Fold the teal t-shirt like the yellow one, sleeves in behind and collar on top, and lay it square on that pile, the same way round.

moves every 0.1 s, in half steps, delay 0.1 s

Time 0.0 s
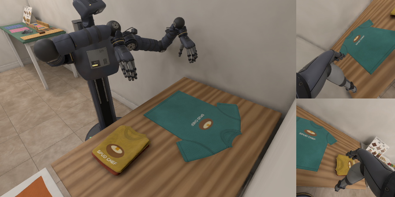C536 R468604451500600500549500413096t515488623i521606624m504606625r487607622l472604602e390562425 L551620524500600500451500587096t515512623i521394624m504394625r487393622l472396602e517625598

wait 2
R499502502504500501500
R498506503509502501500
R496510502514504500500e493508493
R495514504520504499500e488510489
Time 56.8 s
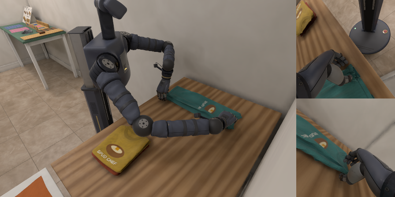C536 R592674425532589533562455564041t515519624i521574625m504575625r488575622l472576609e485636388 L516674499529591530564459565040t515480625i521426625m504425625r487425622l472424609e526620576

R495498497 L497498498
R495498497 L498498496
R497496498 L498498496
R497498498 L497498498
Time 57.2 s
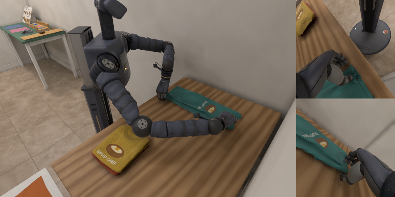C536 R591674424532589533562455564041t515519624i521574625m504575625r488575622l472576609e484636387 L515674498529591529564459565040t515480625i521426625m504425625r487425622l472424609e526620576

hold
hold
R498494499i500501500r500501500l500501500 L498496499t500501500i500499500l501499500
R497490498t500499500m500501500r500502500l500502500 L496492495499500502500t500502500i500498500m500499500r500499500l501498500
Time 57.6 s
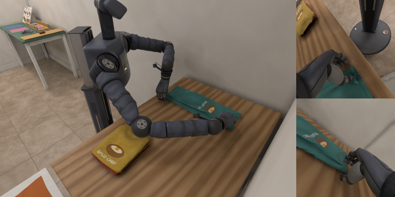C536 R590674424531589533562455564041t515519624i521574625m504575625r488575622l472576609e484636386 L515673498529591529564459565040t515480625i521426625m504425625r487425622l472424609e526620575

R493484496498500503500i500501500 L493484493498500503500
R490478493495500504500t500498500i500502500m500502500r500502500l500502500 L491476492498500503500t500502500m500498500r500498500l500498500
R487468494494500506500i500501500 L489468491495500504500i500499500
R486464493494502506500t500498500i500502500l501502500 L488464489494500506500t500502500i500499500m500498500r500498500l500498500
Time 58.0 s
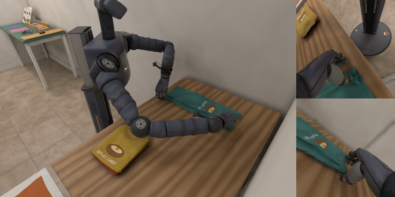C536 R589670423530590531563457565043t515518624i521576625m504576625r488576622l472578609e483634384 L514670496527592528564461566043t515482625i521424625m504424625r487424622l473422609e527619574

R491460496493504507500i500501500m500501500 L494464491493502507500t500501500l500499500
R496462499492506509500t500498500i500502500m500501500r500502500 L499464494494504508500t500502500i500498500l500499500
R499464504493508510500i500501500l500501500 L504464498493504510500r500499500l500499500
R498466506492510512500i500501500m500502500 L504466498492506509500m500499500r500498500l500498500
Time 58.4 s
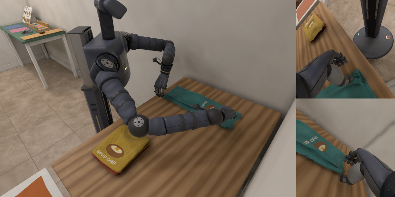C536 R587662422526593525567464565046t515516624i521577625m504577625r488577622l473580609e482628380 L512662494523595523567467567046t515484625i521423625m504422625r487422622l473420609e528617574

R496466509492512512500i500501500 L505468496492506509500
R495464511492512512500t500499500i500502500r500501500l500501500 L507466497492506509500t500501500i500499500m500498500
R496466514492512512500e509464494 L508468498493506510500l500499500
R494466516492512512500t500498500m500501500r500502500l500502500 L510468499493506510500t500502500i500498500m500498500r500499500l500499500
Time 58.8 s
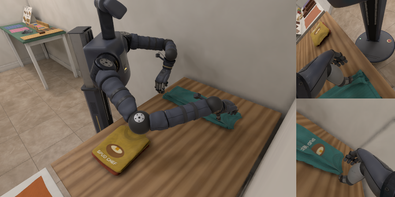C536 R586655423519596518575474561049t515515624i521579625m504579625r488579622l473581609e484622378 L513655493517597516572476565048t515485625i521422625m504421625r487420622l473419609e528616576

R492468519492512512500i500501500 L510468499492506509500l500499500
R493468522493512510500t501498500i500501500m500502500r500502500l500502500 L512468501492506509500t500502500i500498500r500498500l500498500
R493470524492512512500 L514470500492506509500
R492470526492512512500t500498500i500502500m500502500r500502500l500501500 L516472501492506509500t500502500i500498500m500499500r500498500
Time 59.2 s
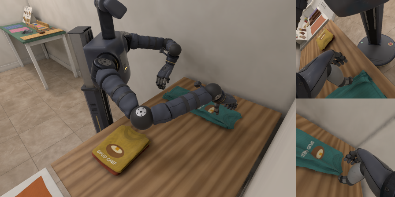C536 R584648427513599511582484554052t515514624i521580625m504580625r488581622l473583609e486615378 L515648493511599510576486563052t515486625i521420625m504420625r487419622l472417609e528615577

R490470529491512511500l500501500 L519472503492506512500i500499500
R490472529491512511500t500498500i500502500l500501500 L521472504493506510500i500499500m500498500l500499500
R493476529493510510500m500501500 L521476504493504507500i500499500
R494482523496508507500i500501500m500502500r500501500l500501500 L517482504494504506500t501502500i500498500m500498500r500498500l500498500
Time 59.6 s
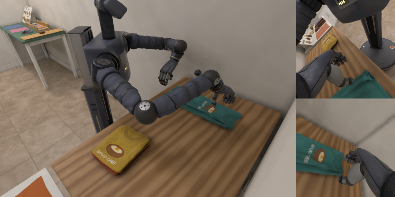C536 R582642432505600503588494547055t515512624i521582625m504582625r488583622l472585609e491610381 L519642493503600504580495560055t514488625i521418625m504419625r487418622l472416609e527614577

R496488517497504505500t500499500i500501500l500501500 L512490503497502505500
R497492508498502503500m500501500 L508494503i500499500
R499496502499502502500
L500498500500502500500
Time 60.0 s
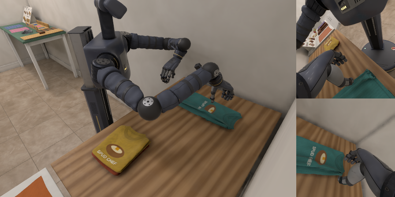C536 R581639436501600500590499543058t515511624i521583625m504584625r487583622l472586609e494608383 L522639494500600500581500559058t515490625i521417625m504417625r487416622l472414609e527614578

hold
hold
R498500503500502500500 L504500501
R494502506500504500500 L509502501
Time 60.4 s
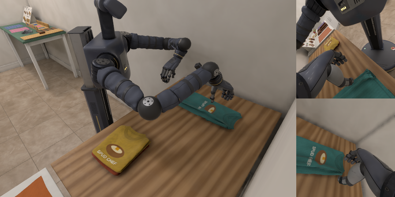C536 R581639436501600500590499543058t515511624i521583625m504584625r487583622l472586609e494608383 L522639494500600500581500558058t515490625i521417625m504417625r487416622l472414609e527614577

R490502508500508500500 L518502502500504500500
R486502510500512500500 L526502505500506500500
R480504515500518500500 L534502506500508500500e504490493
R475506519500522500500 L543504507500508500500
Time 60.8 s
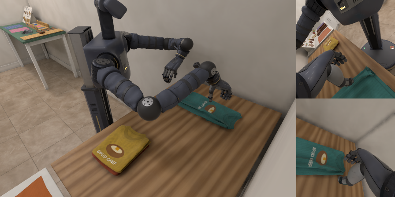C536 R579639438501600500593499538058t515511624i521583625m504584625r487583622l472586609e493608382 L526639494500600500583500556058t515490625i521417625m504417625r487416622l472414609e528614577

R472506520500522500500 L549506509500510500500
R471504522500524500500 L550506507500510500500
R471504522500524500500e502496501 L550506507501510498500
R470506523501524503500e505494503 L552506508501510498500
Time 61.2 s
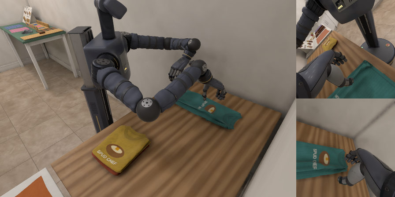C536 R573640442501600500598499521058t515511624i521583625m504584625r487583622l472586609e492609381 L536640496499600500587501550058t515490625i521417625m504417625r487416622l472414609e529612574

R471506522501524503500 L552506508501510498500
R473506523500524500500 L550506507498510499500
R473504523500526500500 L550504507498510499500
R470506523499526502500 L552504508501510498500e509472472
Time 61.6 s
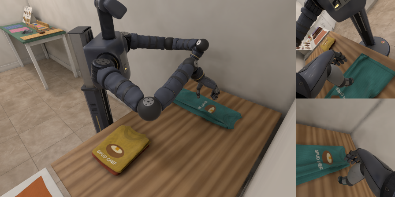C536 R567641447500600500600499503058t515511624i521583625m504584625r487583622l472586609e493609383 L547642498500600500590501543058t515490625i521417625m504417625r487416622l472414609e530611568

R470506523499524502500 L552506508501510498500e510462471
R471506522500524500500 L552504508500510500500e506472466
R473506523500522500500 L548504508500510500500e507472461
R474504521499522502500 L546506507501510498500e505468460
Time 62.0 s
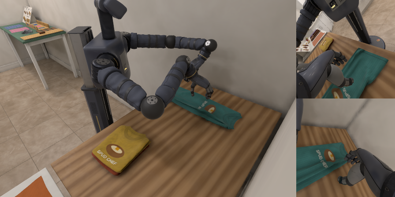C536 R560643452500600500599500483058t515511624i521583625m504584625r487583622l472586609e497610386 L559643499499600500593501536058t515490625i521417625m504417625r487416622l472414609e532605561

R479502517499518502500 L539504507501508498500e504470462
R484502513500514500500 L530502506501506498500e500480468
R489502509500510500500 L519500503499504497500e503486478
R491504506 L511502502
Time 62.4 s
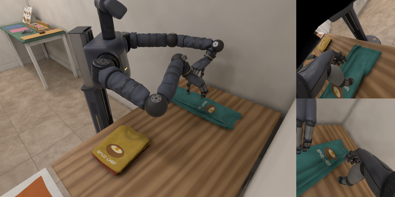C536 R556643456500600500595500470058t515511624i521583625m504584625r487583622l472586609e500610390 L568644501500600500595500530058t515490625i521417625m504417625r487416622l472414609e533599553

R498502503500502500500 L504500501500502500500
hold
hold
hold
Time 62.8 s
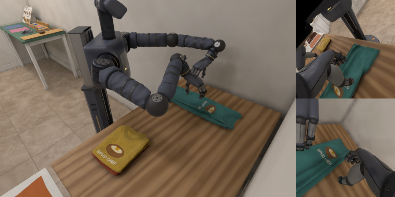C536 R555644456500600500594500467058t515511624i521583625m504584625r487583622l472586609e501611391 L569644501500600500596500529058t515490625i521417625m504417625r487416622l472414609e533598551

hold
R501500503 L501500503
L499500504500498500500 B500500498
R501498503 L499500504 B500500495
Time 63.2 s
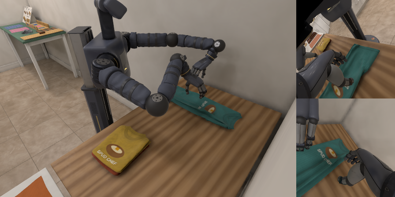C536 R555644457500600500594500467058t515511624i521583625m504584625r487583622l472586609e501611391 L569644501500600500596500529058t515490625i521417625m504417625r487416622l472414609e533598551

R499498504500498500500 L499500504 B500500493
R501500506 L500500507 B500500492
R503500509500498500500 L499500512500498500500 B500500490
R504500515500496500500 L500500514500496500500 B500500488
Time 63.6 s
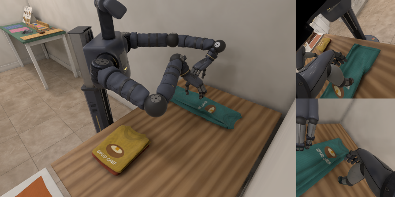C536 R555644455500600500594500466058t515511624i521583625m504584625r487583622l472586609e499611390 L569644500500600500596500528058t515490625i521417625m504417625r487416622l472414609e534598551

R505500518500496500500 L501500517500496500500 B500500487
R507500519500496500500 L500500522500496500500 B500500486
R507500522500496500500 L499500526500496500500 B500500485
R509500526500494500500 L500498529500494500500 B500500483
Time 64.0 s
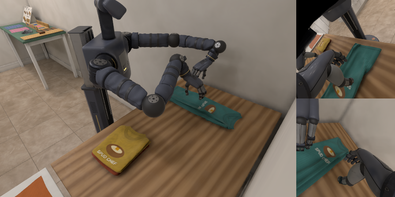C536 R554644454500600500594500465058t515511624i521583625m504584625r487583622l472586609e497611390 L569644498500600500596500527058t515490625i521417625m504417625r487416622l472414609e536599552

R510500528500494500500 L499498531500494500500 B500500482
R510498528500494500500 L500500532500494500500 B500500481
R510498531500492500500 L501500534500492500500 B500500480
R511500534500492500500 L500500536500492500500e499496540 B500500479
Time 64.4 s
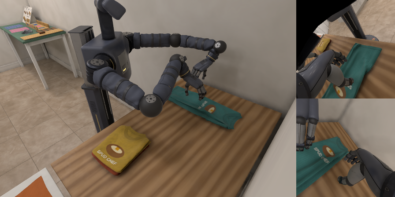C536 R554644453500600500593500464058t515511624i521583625m504584625r487583622l472586609e495611390 L569644497500600500597500526058t515490625i521417625m504417625r487416622l472414609e538600553

R513500535500492500500e519494522 L498500539500492500500 B500500478
R512500537500492500500 L499498540500492500500 B500500477
R513498538501492498500 L500498543500492500500 B500500477
R512500539500492500500 L499500545500492500500 B500500477
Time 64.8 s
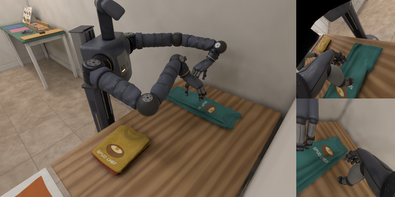C536 R553644452500600500593500464058t515511624i521583625m504584625r487583622l472586609e491610391 L569644496501600500597499525058t515490625i521417625m504417625r487416622l472414609e542599555

R514500541500490500500 L500500546500490500500 B500500476
R515500542500490500500 L500502546499490502500 B500500475
R514500541500492500500 L500500546499490502500 B500500476
R514500543501490498500 L500500546500490500500 B500500476
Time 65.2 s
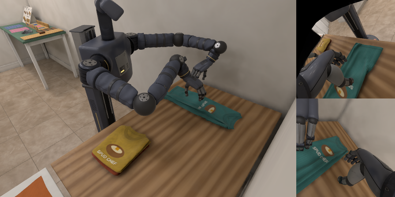C536 R553644451499600500593500463058t515511624i521583625m504584625r487583622l472586609e488611392 L569644495500600500597500525058t515490625i521417625m504417625r487416622l472414609e545600558

R514500543501490498500 L499500548502490501500 B500500476
R515500542500490500500e520494528 L499500548502492501500 B500500476
R515498542500490500500e522488529 L500498546500492500500 B500500477
R514498543500490500500 L500500546500490500500 B500500478
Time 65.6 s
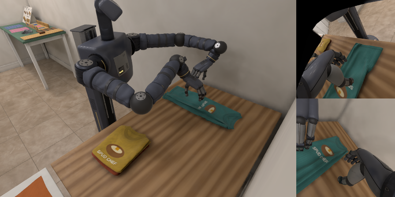C536 R553644451500600500593500464058t515511624i521583625m504584625r487583622l472586609e485610394 L569644495500600500597500525058t515490625i521417625m504417625r487416622l472414609e547601559

R514500541500492500500 L500500546500490500500 B500500478
R513500538500492500500 L500500546500492500500 B500500479
R513500538501492498500 L501500542500492500500 B500500480
R513500538501492498500 L499500540500492500500e489492541 B500500481
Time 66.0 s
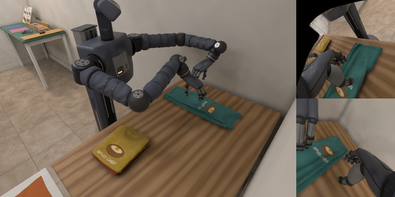C536 R553644452499600500593500464058t515511624i521583625m504584625r487583622l472586609e482609396 L569644496500600500597500525058t515490625i521417625m504417625r487416622l472414609e549601561

R512500537500492500500 L500498539500492500500 B500500482
R511498534500492500500 L500498539500492500500 B500500483
R510498531500492500500e513490521 L500500536500492500500 B500500485
R510500528500494500500 L499502533502494501500 B500500486
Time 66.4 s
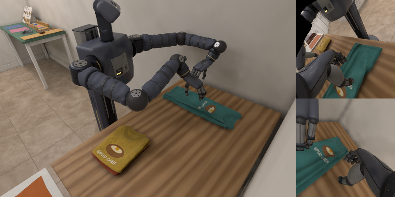C536 R554644453500600500593500464058t515511624i521583625m504584625r487583622l472586609e480610399 L569644497501600500597500526058t515490625i521417625m504417625r487416622l472414609e550600563

R510500528500494500500 L499500531500494500500 B500500488
R508502524500494500500 L499500526500494500500 B500500489
R507500522500494500500 L500498524500494500500 B500500491
R507498519 L500500522 B500500492
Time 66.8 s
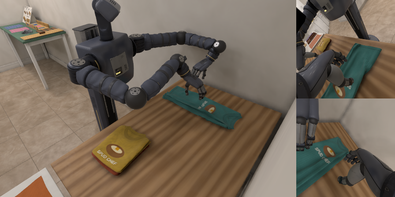C536 R554644454499600500594501465058t515511624i521583625m504584625r487583622l472586609e479609401 L569644498500600500596500527058t515490625i521417625m504417625r487416622l472414609e550600565

R506498516501498498500 L499500519500498500500 B500500494
R506500513501496498500 L500500514500496500500 B500500496
R502500511 L499500512
R502500508500498500500 L501500510
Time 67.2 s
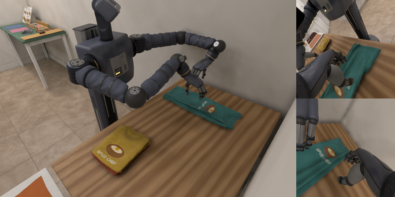C536 R555644455500600500594500467058t515511624i521583625m504584625r487583622l472586609e479609402 L569644500501600500596500528058t515490625i521417625m504417625r487416622l472414609e550600566

R503500507 L499500509
R501500506 L498500506500498500500
hold
L500498500
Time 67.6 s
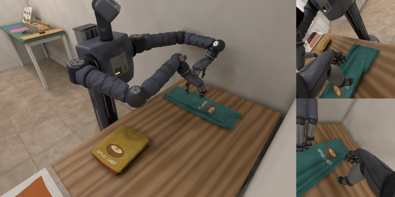C536 R555644457500600500594500467058t515511624i521583625m504584625r487583622l472586609e479609404 L569644501500600500596500529058t515490625i521417625m504417625r487416622l472414609e549600568

hold
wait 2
R499502502t500502500i500499500r500498500l500498500 L501502498500502500500t500498500i500501500m500501500r500502500l500502500
R499504502500502500500t500510499i500495500m500498500e503490502 L503504495500506500500t500490499i500505500m500503500
R498508506500506500500t500504500i500498500m500499500e505482503 L506508492500510500500t500495500i500503500m500501500l500502500
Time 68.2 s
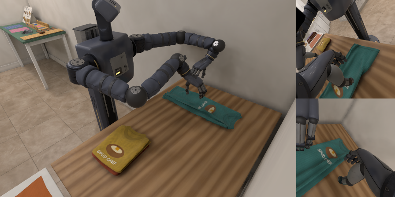C536 R555644457500600500594500467057t515511624i521583625m504583625r488583622l472585609e479609404 L569644501500600500596500528057t515489625i521417625m504417625r487417622l472415609e549600568

R500512507500508500500t501512499i500493500m500496500e506486506 L506514487500514500500t500487499i500507500m500504500
R499518509500510500500t500496500i500501500m500499500e507508514 L510518485500520500500t500504500i500499500m501500500
R499522512500512500500t500495500e507520519 L512522482500524500500
R498524513500512500500 L513524480500524500500m500499500
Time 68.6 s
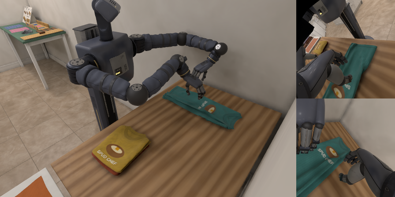C536 R555648459500600500592500461047t515518624i521579625m504581625r488582622l472584609e480607405 L571647498500600500599500516046t515482624i521421625m504420625r487418622l472416609e551601563

R497524512500512500500 L511524481500524500500
R498524511500512500500 L511526483500526500500
R498526511500512500500 L511526483500526500500
R499528509500514500500 L510526485501524498500
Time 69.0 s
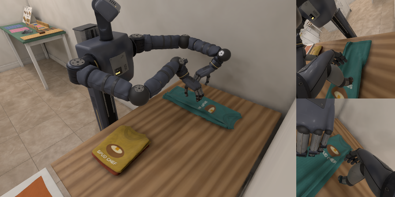C536 R554653461500600500588500452053t515513624i521581625m504581625r488582622l472584609e482611409 L574653494500600499600500497053t515487624i521419625m504419625r487418622l472416609e554603554

R500526507500514500500 L507526486501524498500e506498466
R500526507498512499500 L506526487500526500500e505490467
R498528506498512499500 L506526487500526500500e505496465
R498528506500510500500 L505528489500520500500
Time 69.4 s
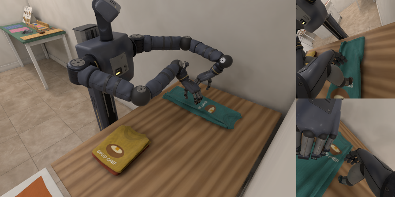C536 R554659463500600500583500444053t515513624i521581625m504581625r488582622l472584609e483615413 L576659491500600500597500478053t515487624i521419625m504419625r487418622l472416609e555603546

R499528504500508500500 L506530492500516500500
R499530504 L504530493500512500500
R499530504498504499500 L503530492502510501500
R501530503498504499500 L503530492502510501500
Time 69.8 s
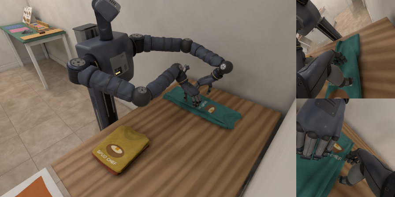C536 R554665464500600500580500440053t515513624i521581625m504581625r488582622l472584609e483618416 L577666489499600500594501467053t515487624i521419625m504419625r487418622l472416609e555605540

R499530502498504499500 L502530494500510500500
R499526502 L501526496500508500500
R499522502501502498500 L501520498500506500500
R499516502 L499514497
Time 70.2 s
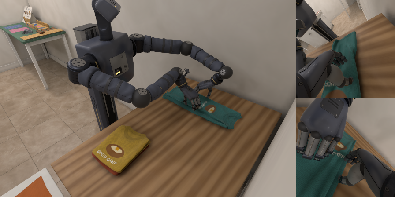C536 R554672465501600499578499438053t515513624i521581625m504581625r488582622l472584609e483621418 L577672488499600501592502460053t515487624i521419625m504419625r487418622l472416609e555608536

R500508500500502500500 L499508497500502500500
R500504500 L500504500
hold
hold
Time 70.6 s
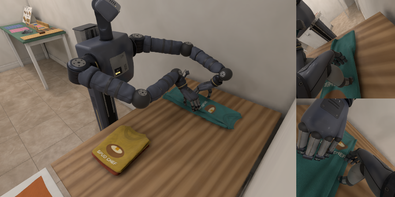C536 R554673465501600499577499437053t515513624i521581625m504581625r488582622l472584609e482623418 L577673488498600501591502459053t515487624i521419625m504419625r487418622l472416609e555609535

hold
R498500499 L500500500
R498506499 L500504500
R500512500 L500508500
R500514500 L498508499
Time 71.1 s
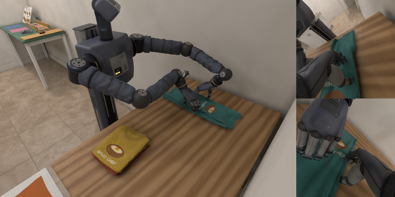C536 R554674465501600499577499437053t515513624i521581625m504581625r488582622l472584609e482623418 L577674488498600501591502459053t515487624i521419625m504419625r487418622l472416609e555610535

R500514500 L498506499
R500514500 L500504500
R500512500 L500504500
R500508500 L500504500
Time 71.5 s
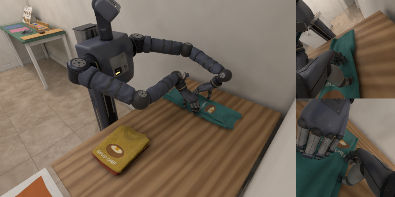C536 R554677465501600499577499437054t515513624i521581625m504581625r488582622l472584609e482625419 L577675488499600501591502459053t515487624i521419625m504419625r487418622l472416609e555610534

hold
L500502500
R500506500i500501500 L500504500
hold
